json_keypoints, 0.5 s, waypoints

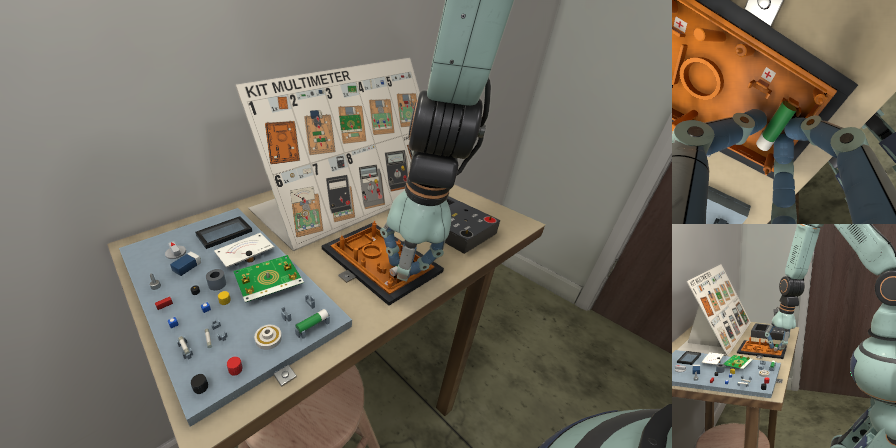R 374 -65 9, 12 1 -99, -98 -14 -12, 14, tips 0 -26 147, 8 5 145, -8 5 146. Camera 33 255 399, 73 -40 -55, -49 -87 -1
{"arm": {"points": [359.5, -66.7, 127.8, 390.6, -63.0, 10.7, 357.2, -67.6, 6.6], "thumb": [0.0, -25.7, 146.7], "index": [8.3, 5.0, 145.4], "middle": [-8.3, 4.7, 145.6]}}

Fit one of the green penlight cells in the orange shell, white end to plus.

{"arm": {"points": [356.9, -66.1, 143.8, 391.4, -61.6, 26.9, 349.0, -67.4, 22.1], "thumb": [0.0, -26.2, 146.4], "index": [11.4, 9.2, 147.2], "middle": [-11.4, 9.0, 147.4]}}
